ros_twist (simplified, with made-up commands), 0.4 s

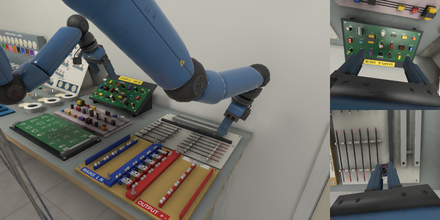R 630 -295 859, -4 33 -94, 99 16 1, 16. L 551 239 985, 50 3 -87, -1 100 3, 94. Base. Camera -61 -505 1223, 76 51 -40, 58 -82 5

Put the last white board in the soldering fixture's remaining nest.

right_twist: {linear: {x: -0.118, y: 0.067, z: 0.017}, angular: {x: -0.41, y: -0.27, z: 1.80}}
right_gripper: {position: 0.013}
left_twist: {linear: {x: 0.000, y: 0.000, z: 0.000}, angular: {x: 0.00, y: 0.00, z: 0.00}}
left_gripper: {position: 0.094}
cmd_vel: {linear: {x: 0.000, y: 0.000}, angular: {z: 0.000}}
